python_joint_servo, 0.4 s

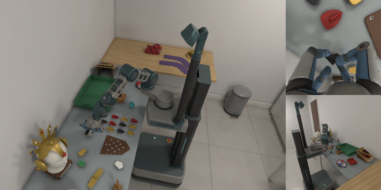R joints 25 -84 48 86 16 30 -50, 547 328 817, 34 10 -94, -16 99 4, 31, tips 0 -26 158, 21 0 125, 0 25 159, -21 0 125. Torso joints 573. Base. Camera 102 1210 2034, 8 -75 -66, -98 -17 8
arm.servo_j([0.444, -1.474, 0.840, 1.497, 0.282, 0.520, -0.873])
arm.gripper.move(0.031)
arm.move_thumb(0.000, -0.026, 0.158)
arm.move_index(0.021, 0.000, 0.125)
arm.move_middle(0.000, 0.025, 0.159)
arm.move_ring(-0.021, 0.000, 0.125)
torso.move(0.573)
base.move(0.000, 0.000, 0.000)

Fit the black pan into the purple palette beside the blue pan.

arm.servo_j([0.610, -1.599, 0.569, 1.586, 0.218, 0.697, -0.440])
arm.gripper.move(0.016)
arm.move_thumb(0.000, -0.017, 0.154)
arm.move_index(0.021, 0.000, 0.124)
arm.move_middle(0.000, 0.011, 0.153)
